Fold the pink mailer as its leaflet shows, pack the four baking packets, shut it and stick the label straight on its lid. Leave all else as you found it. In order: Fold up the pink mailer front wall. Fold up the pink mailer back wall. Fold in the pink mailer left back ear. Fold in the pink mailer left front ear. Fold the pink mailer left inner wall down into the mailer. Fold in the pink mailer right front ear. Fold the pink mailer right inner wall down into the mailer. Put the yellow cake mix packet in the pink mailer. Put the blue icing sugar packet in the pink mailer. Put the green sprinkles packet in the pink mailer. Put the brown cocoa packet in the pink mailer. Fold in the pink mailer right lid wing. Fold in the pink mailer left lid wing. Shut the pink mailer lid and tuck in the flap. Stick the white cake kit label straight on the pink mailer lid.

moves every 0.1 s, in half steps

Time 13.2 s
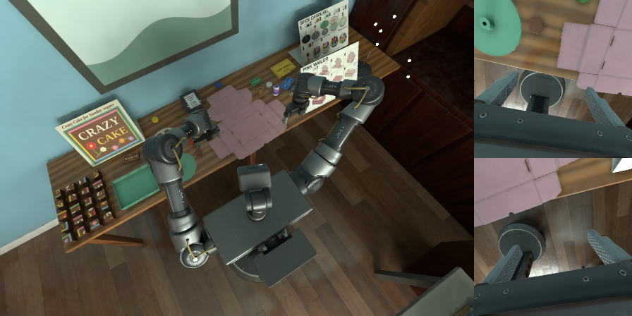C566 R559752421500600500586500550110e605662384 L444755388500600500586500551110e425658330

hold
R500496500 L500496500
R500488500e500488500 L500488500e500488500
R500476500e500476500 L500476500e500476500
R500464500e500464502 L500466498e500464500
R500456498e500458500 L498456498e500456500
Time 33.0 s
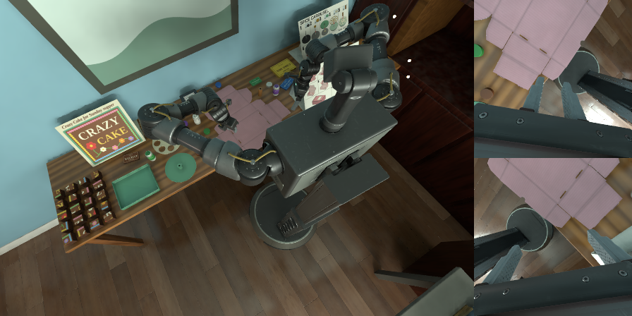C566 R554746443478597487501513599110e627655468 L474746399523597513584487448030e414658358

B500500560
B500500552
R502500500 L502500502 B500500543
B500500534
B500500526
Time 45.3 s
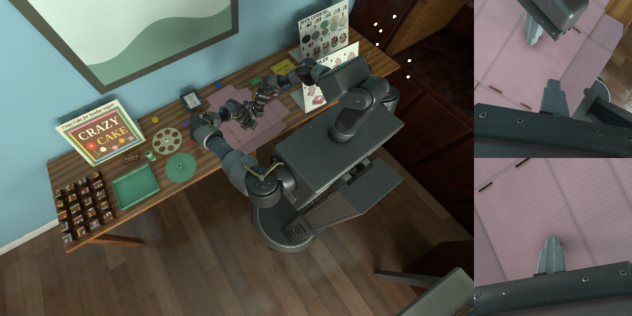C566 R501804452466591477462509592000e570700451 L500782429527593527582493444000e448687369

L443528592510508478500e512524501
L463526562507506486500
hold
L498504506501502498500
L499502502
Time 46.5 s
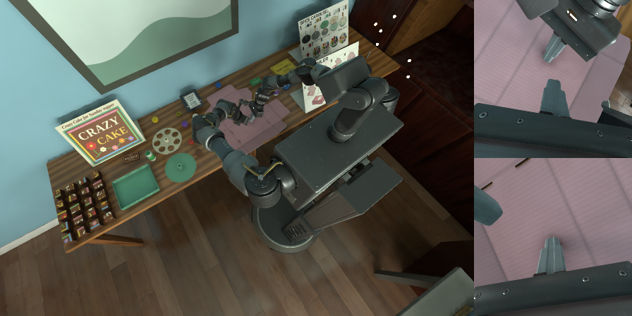C566 R501804452466591477462509592000e570700451 L494786439535589529579488440000e450691370

hold
L518510473497506512500
L536516442496512524500
L551520424495516533500
L551518424495516533500e526488522
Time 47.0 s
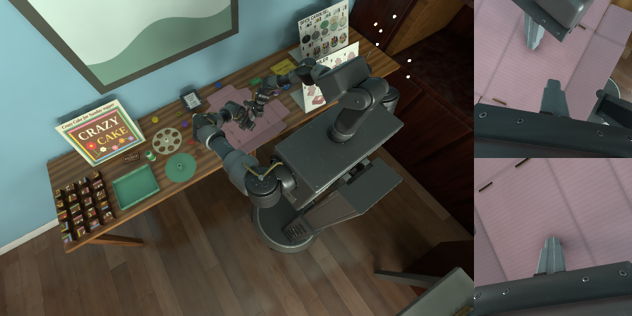C566 R501804452466591477462509592000e570700451 L501789428523594525575499434000e451690371

L551518424495518533500e541490532
L550518425495518533500e552492537
L550518425494516534500
L550518425494516534500
L550518425493516532500
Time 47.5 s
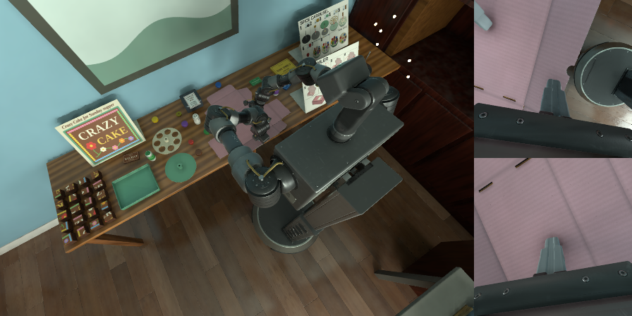C566 R501804452466591477462509592000e570700451 L514793409498598519563516424000e464690379

L547516430494516530500e589536526
L530510455496510521500e560536511
Le527520503
hold
hold
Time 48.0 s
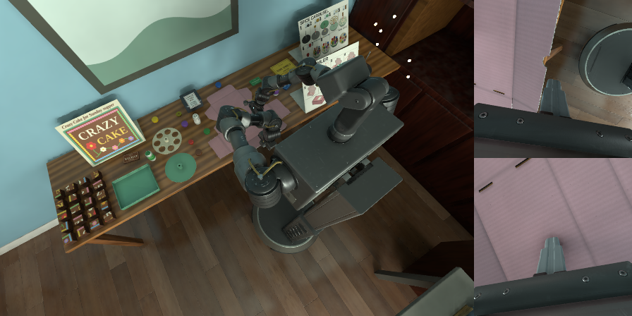C566 R501804452466591477462509592000e570700451 L519794402488598518556521420000e475695383

L499502502
L498514503
L497538505500500500500
L492554509502500501500e500550478
L491554511e499554476
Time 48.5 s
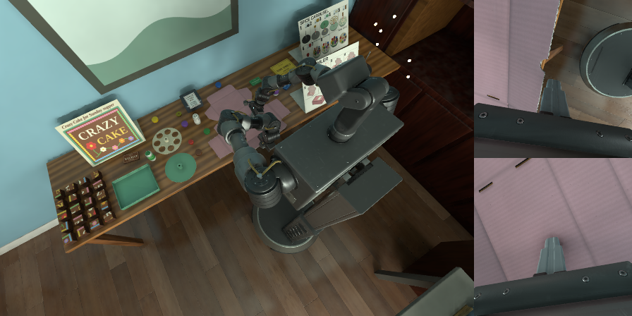C566 R501804452466591477462509592000e570700451 L519801402487598518556522420000e476700381

L489540512503500502500
L490522515505500503500
L489500517511502505500
L489480519519504503500
L486468522524504499500
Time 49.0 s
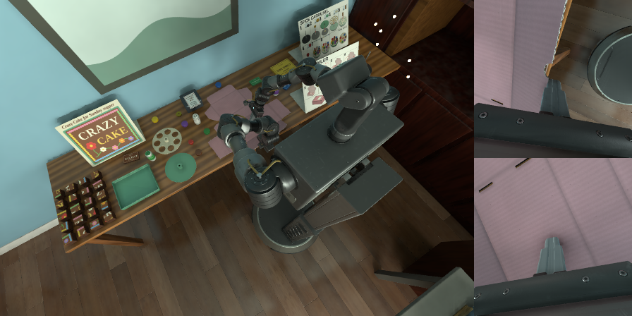C566 R501804452466591477462509592000e570700451 L517803405485595527554531422000e475704379

L480460530524506497500
L476456539519506489500
L469456549514508483500
L465462556504506476500e421450478
L460472560490504472500e434452480
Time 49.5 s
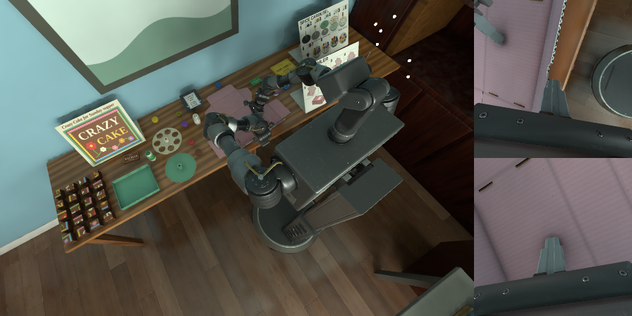C566 R501804452466591478462508592000e570700451 L512792414499593537555532423000e461696375

L461480555481496471500e449462483
L462488547480486472500e465482484
L463496540481476475500e481494489
L463502540483470479500
L465512542484466484500
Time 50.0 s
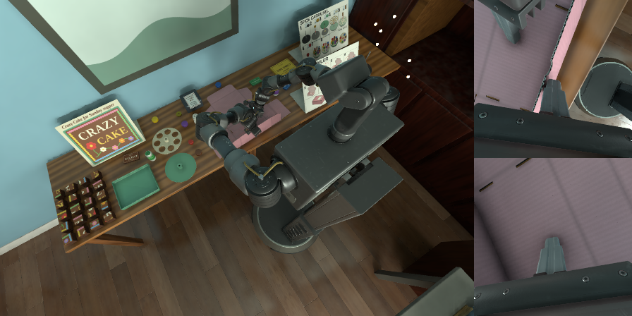C566 R501804452466591477462509592000e570700451 L504791424515596524570507429000e454691372

L464520543487462487500
L466532540489464491500
L471540536493470493500
L477544528497482498500
L482546519500490500500
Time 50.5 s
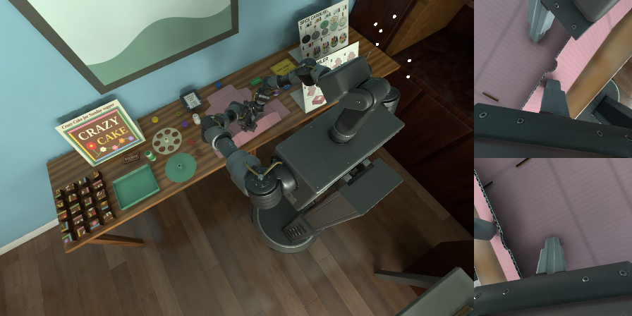C566 R501804452465591478462508592000e570700451 L499796431517596521584497446000e458697373

L483546518
hold
hold
hold
L492518504
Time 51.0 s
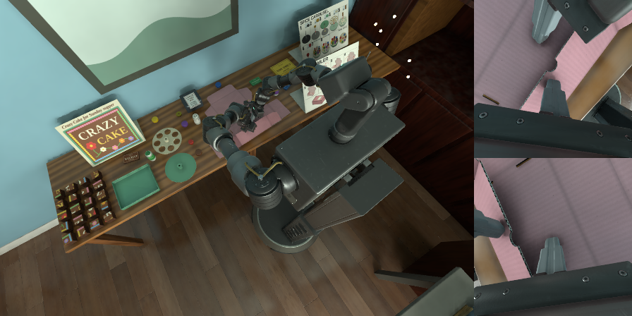C566 R501804452465591478462508592000e570700451 L499798432517596522584498447000e459698373

L499494494
L509470479e476476496
L520454463e468468493
L524446456499500497500e467464492
L523444462501502496500e466468487
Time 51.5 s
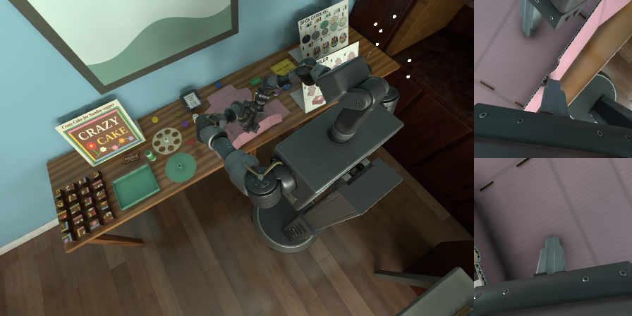C566 R501804452466591477462509592000e570700451 L503788424517596522585498447000e453693372

L502450497504504491500
L475470541509508482500
L449494579511508476500
L441522593509510475500
L453528577508508481500
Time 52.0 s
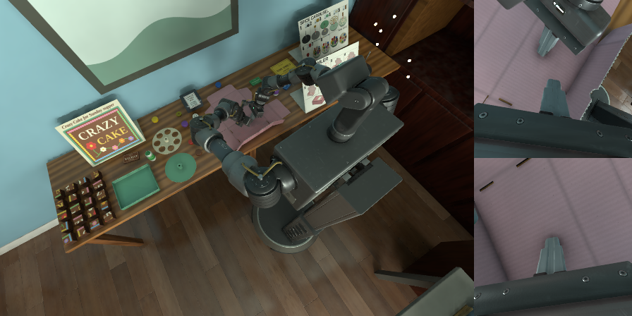C566 R501804452466591477462509592000e570700451 L495785437533590527580489441000e449692368

L476520544505504489500
hold
hold
hold
R514486514
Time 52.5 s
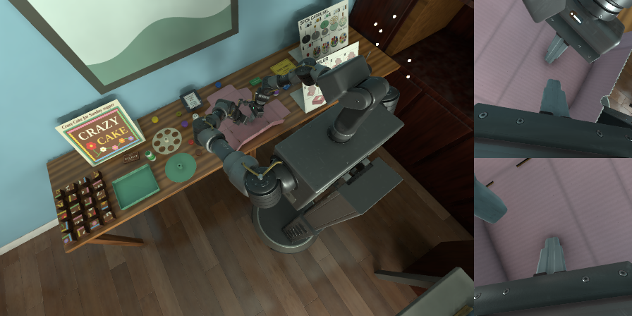C566 R501804452466591477462509592000e570700451 L493786440536589529579488440000e451694369

R526454537
R538434569
R546440582 L502500504502498501520
R551458585500504500500e530462527 L497506519509490501500
R543472577500508500514 L492516538517480499540
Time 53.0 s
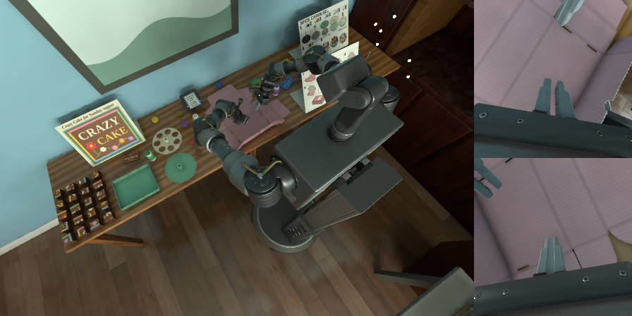C566 R511792469466591477464509593000e578691458 L493787443534588533582490443016e451695369

R528486559499522497509 L484522552523474498500
R514496536498534496512 L485520555523472498538e509534489
R507502522499540494500 L483518554523472498500
R508504517501542496511 L486518550523474501518
R506504516499542497500 L484526545519478501500
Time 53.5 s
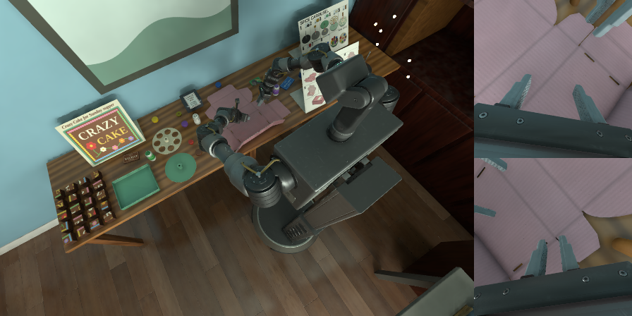C566 R514791477464592487493511599021e584690461 L489792456525580555592498461070e453704366

R508506517499542497507 L486536536514484500500
R505506518501540496500 L487546527509490501500
R505508518501542496507 L488548521504496501500
R505506518501542496500 L492534512
R508508517499542497507
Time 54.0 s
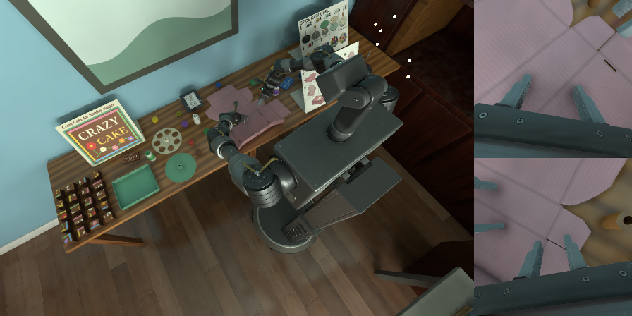C566 R515792482465594500528510595042e588693461 L486802461522577560594500467070e463712368

R506508516499540497500
R506510516501542496506
R506508516501542496500e495506497
R508508517501542496507
R508508517499540497500
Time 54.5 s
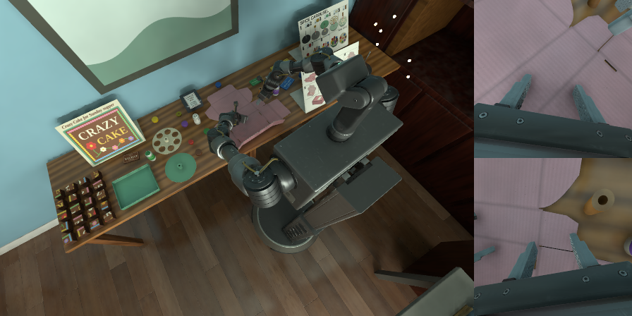C566 R517794486470595512560509579055e588695460 L486802461521577560594500467070e463713368

R508508517499540497507
R509508516501542496500
R507508514501540496500
R503504509501526498500
R502502504
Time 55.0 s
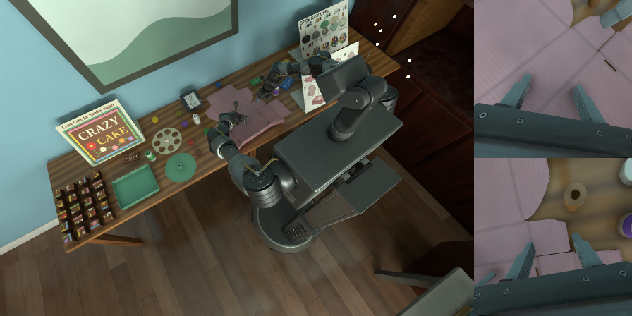C566 R518796489477595520580508559062e585698458 L486802461521577560594500467070e463713368

hold
hold
hold
hold
hold
L502498497
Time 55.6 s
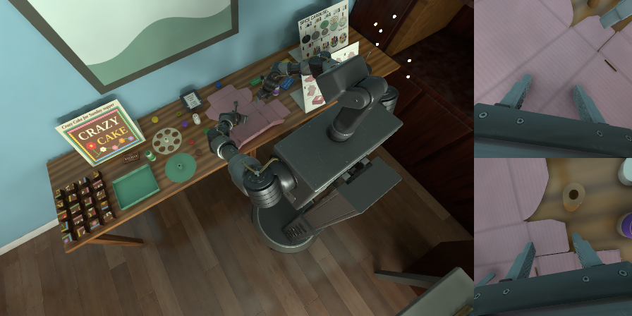C566 R519796489477595520580508559062e586698458 L486802461521577560594500467070e463713368

hold
L499498497
hold
hold
hold
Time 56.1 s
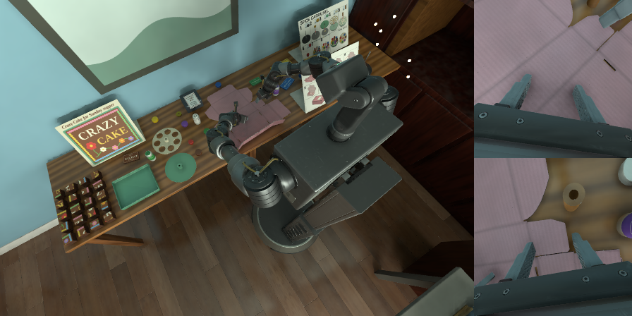C566 R519796489477595520580508559062e586698458 L486802460521577560594500467070e463712367

R501526498498500499500 L503508499
R502548497 L503516499
R502550494 L503522499
R499530497 L501520498
R497514498 L501522498
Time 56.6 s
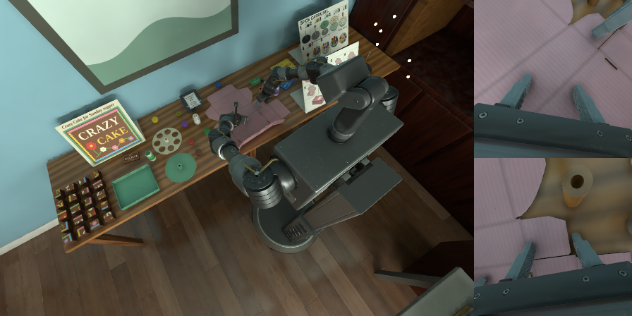C566 R519804488477595519580507559062e582703455 L486803461522576561594500467070e465714367

R494508498
R491504499
R489504498
R488504497
R489504498
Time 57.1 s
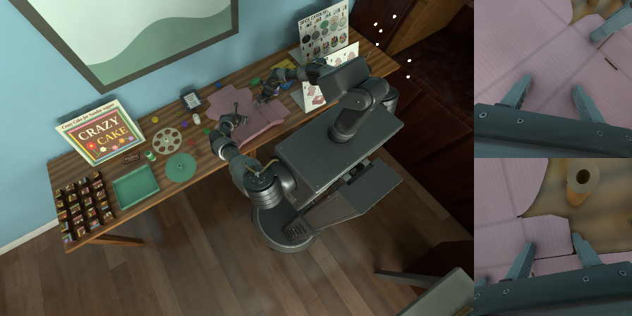C566 R518804487477595520580507559063e581704454 L486803461522576561594500467070e465714367

R491504499
R489504498
R489496498
R489488498e500484507
R488476497498498503500
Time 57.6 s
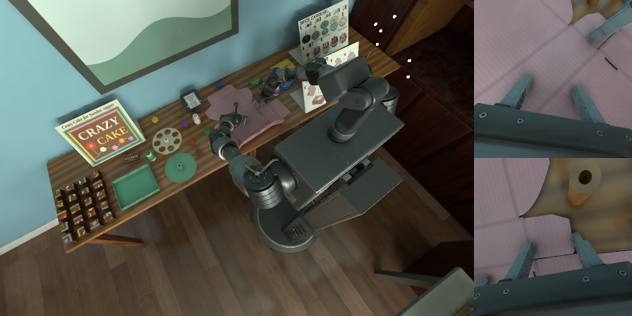C566 R518803487478595520581506559063e581703454 L486803461522576561594500467070e465714367

R484466494496498507500
R479460491493496510500
R474456485491494511500
R467454481489494512500
R464458478491496513500
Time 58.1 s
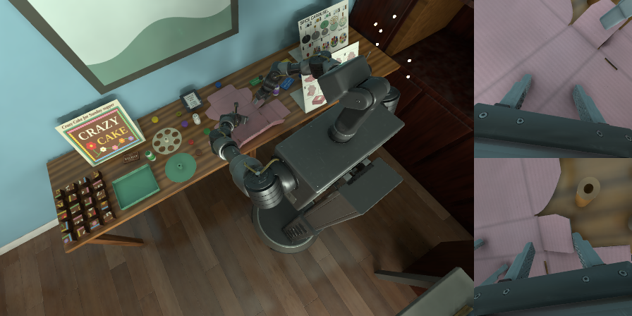C566 R515793485473595516579513560064e585697459 L486803461522576561594500467070e465714367

R470476484
hold
hold
hold
R521506516494494516500
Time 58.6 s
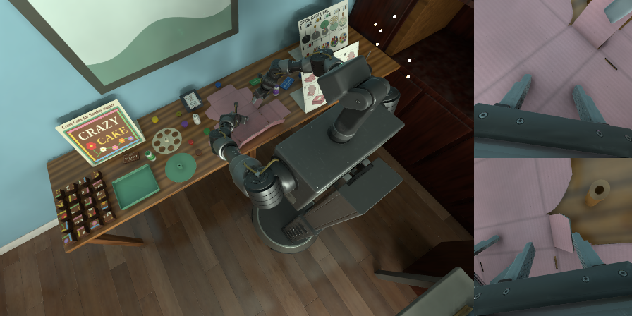C566 R512789483470594514578516561063e586696459 L486803461522576561594500467070e465714367

R547508531494490527500
R559528537494490534500
R546544528495490535500
R517550507498490532500e549544487
R489540491501490527500 L499522497497498501500
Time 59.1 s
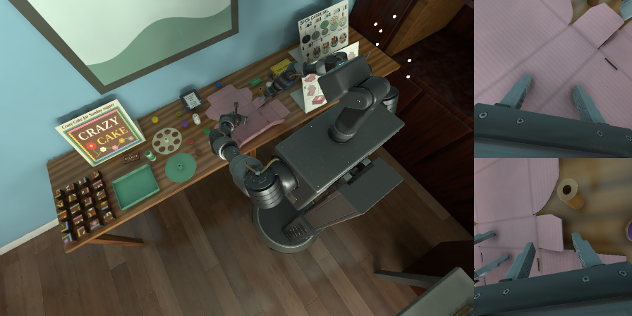C566 R522795488447584507566536566062e605703460 L486803461522576561594500467070e465714367

R472524481499492519500
R469508482497494512500
R471482486493496510500
R471466486493496510500
R463464490498498503500
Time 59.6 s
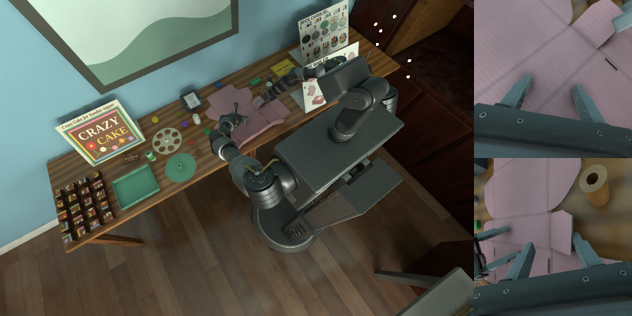C566 R516794483437578502558546568062e606706459 L486803461522576562594500467070e465714367

R456472494504504493500
R448488502511510481500
R451502505515514474495
R452512511519516472500
R458520515522518471485
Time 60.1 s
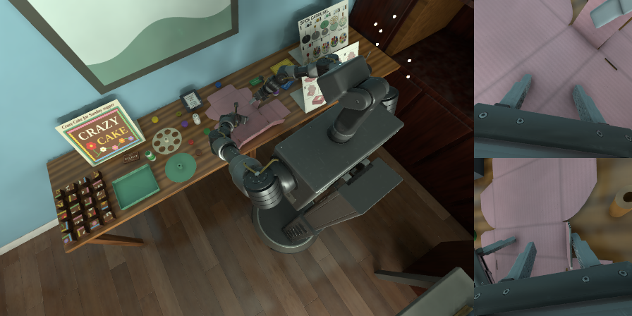C566 R505791483449585514569530566057e593703458 L486803461522576562594500467070e465714367

R465526520522518471500
R474532524522518471467 L502518497
R497534529519516475500e423504468 L506504492
R517534533517514478466 L514490486497502501500
R521522526512508486500 L537486474497514501500e473482494
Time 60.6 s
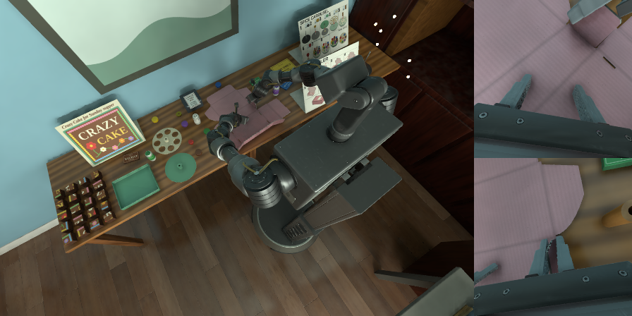C566 R501797489471589535581503559005e574703451 L487803459522577560594500466070e462714366

L555486467500526500500e479480498
L568494459500536500500e486486500
L571500459500538500500
R508512503 L573502460498538499500
L566504460498534499500
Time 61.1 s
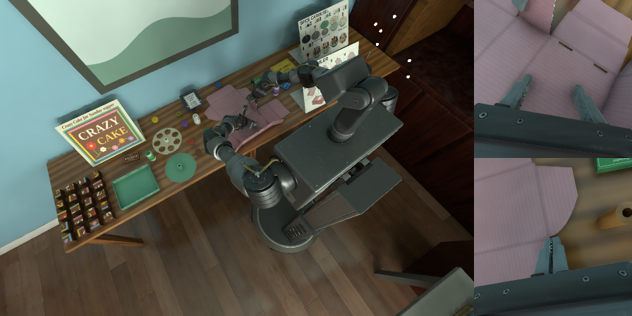C566 R502798490473589537582501558002e572703450 L503801450537577553582500443070e459711366

L544508474500524500500
L521518487
L506526499
L502524501
L502520501
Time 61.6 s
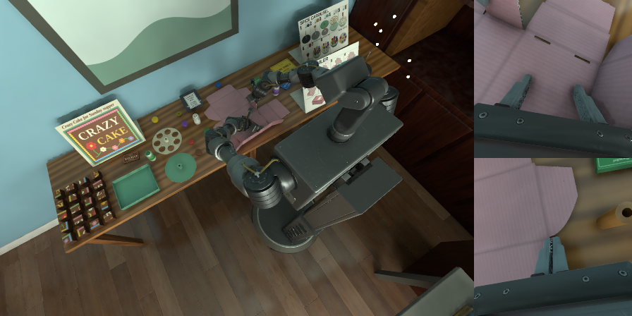C566 R502798490473589537582500558002e572704450 L509803446543576549575500434070e460712366

hold
hold
R508512503499500497507
R507510500
R510502492
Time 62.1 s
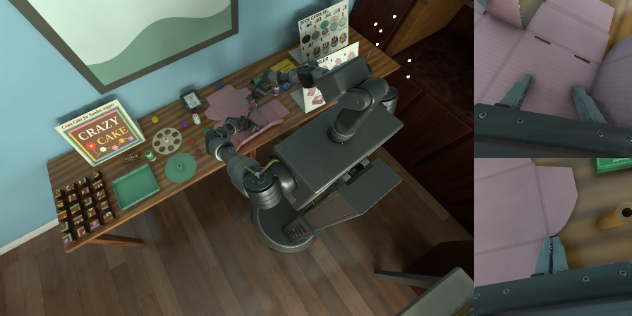C566 R502798490474589537582500558002e572704450 L509803446543576549575500434070e460713366

R513494480497500498500
R523486465493500496500
R531482453488498492500
R539486442487498491500
R541492436484498492500
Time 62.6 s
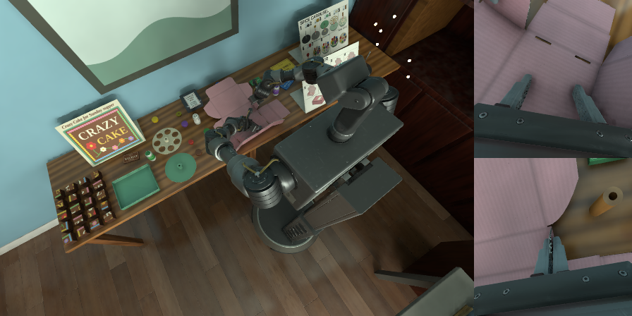C566 R507793483477590536583499556003e578701454 L509803446543576549575500434070e460712366

R542506434484498492500e530496513
R488506518503500502500 L499502504500500500500
R474508538
hold
R498500503503500499500
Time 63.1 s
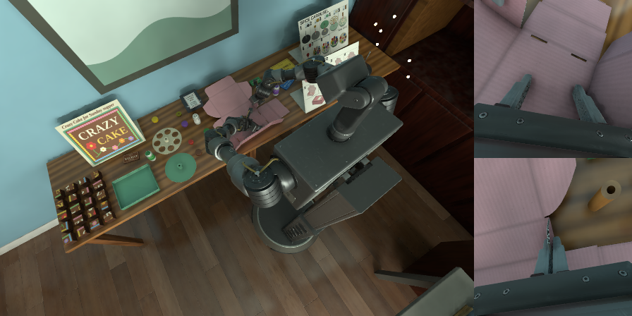C566 R507793483477591535582499557003e579701455 L509803446543576549575500433070e460712366

hold
R503500499502500501514
R502500501500500500506 L498506499
R500500500500500500511 L498510499
L498512499
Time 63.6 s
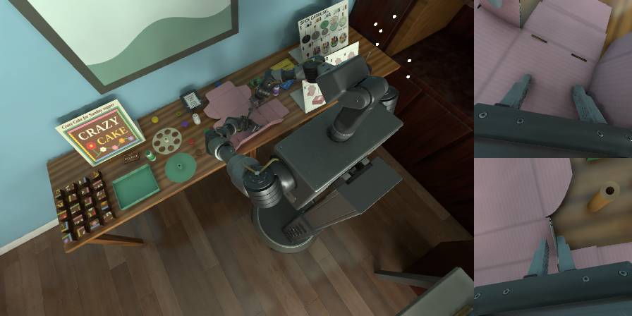C566 R507793483477591535582499557008e579701455 L509803446544576549575500433070e460713365

R497504505 L498514499
R489510519503500502500
R481516533504500505500
R476520537504498505500
R479516534
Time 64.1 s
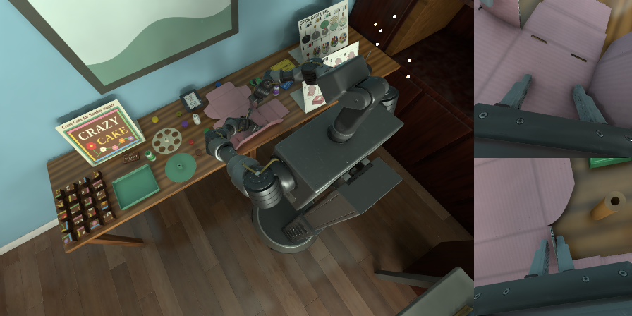C566 R504795487475589537582500557014e576703453 L509803446544575549575500433070e460713365

R488508518
R494504508502500501500
hold
R499502502500500500497
hold
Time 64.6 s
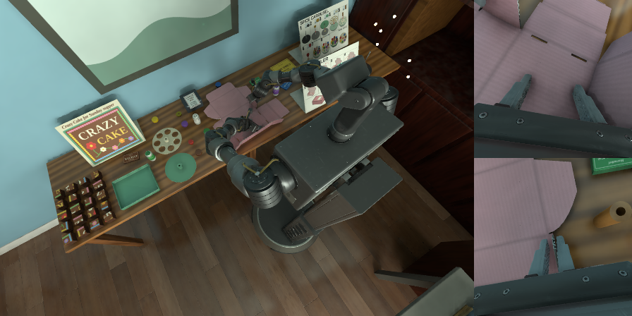C566 R503796489474589538582500557014e574703451 L509803446544575549575500433070e460713365

hold
R499502502500500500497
hold
R499502502500500500497
hold
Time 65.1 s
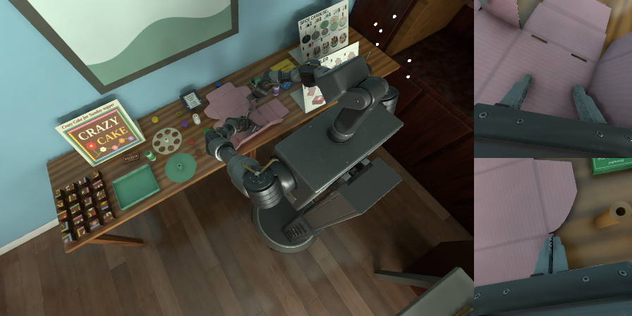C566 R503796489474589538582500557003e574703451 L509803446544575549575500433070e460713365

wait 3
R501502503500500500507
hold
L498516499
L498518499
R504498498498500499500 L498520499
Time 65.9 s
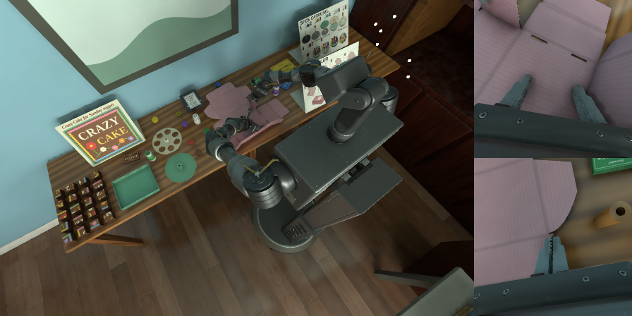C566 R503796489474589538582500557003e574703451 L509803446544575549575500433070e460713365

R508492491497500498500
R513488484495500497500
R516488480493500496500
R519488475493500496500
R523488470492500494500
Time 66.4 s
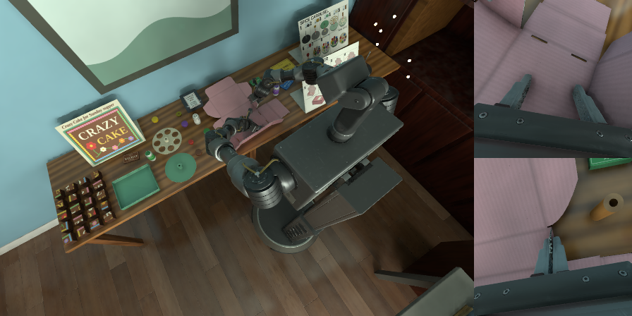C566 R505793486475590537582500557003e578702454 L509803446544575549575500433070e460713365

R527492463490500493500e516488513
R529496460490500493500
R531502453490500493500
R532510452490498493500
R532520449490498493500
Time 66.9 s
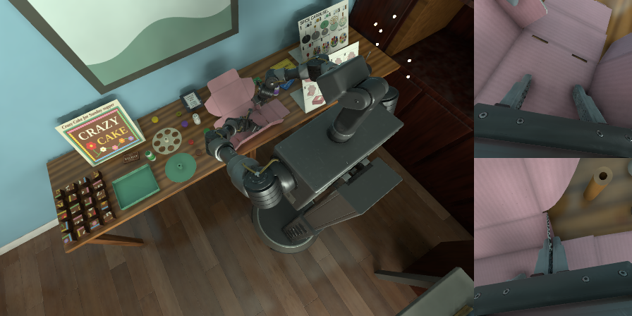C566 R512791477478592533583500556003e584701457 L510803446544575549574500433070e460713365

R531528451
R527534456493498496500
R524538463
R521540468e509518494
R519542472
